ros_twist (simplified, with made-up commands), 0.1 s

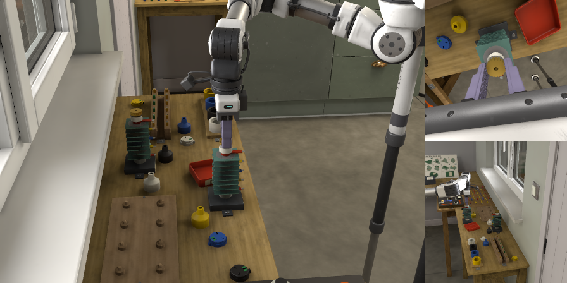R 679 177 171, -1 0 -100, -3 -100 0, 27. Base. Camera 795 1219 737, -7 -87 -48, -100 8 0

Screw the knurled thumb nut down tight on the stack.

twist: {linear: {x: -0.001, y: -0.008, z: -0.001}, angular: {x: -0.01, y: -0.02, z: -2.06}}
gripper: {position: 0.017}
cmd_vel: {linear: {x: 0.000, y: 0.000}, angular: {z: 0.00}}
